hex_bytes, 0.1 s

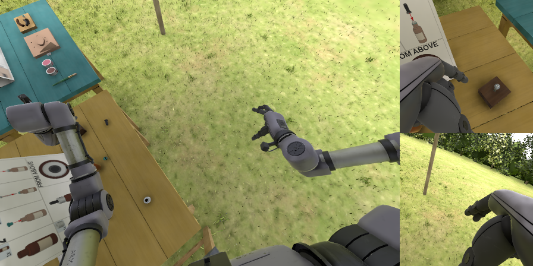R 225 567 261, -27 91 31, 12 -29 95, 96, tips 15 -12 123, 26 105 124, 5 106 125, -11 40 67, -27 38 60. L -556 584 250, 3 85 52, 75 -37 55, 71, tips 15 12 123, 26 -104 124, 5 -43 75, -11 -40 68, -27 -37 62. Base. Camera 748, 0 93 36, 100 0 0

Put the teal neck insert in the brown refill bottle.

8008008008008008000008008008008008008008008008008008008008008008007B883382481D81A7F653F8007D180B800833800800800800800800800800800800800800800
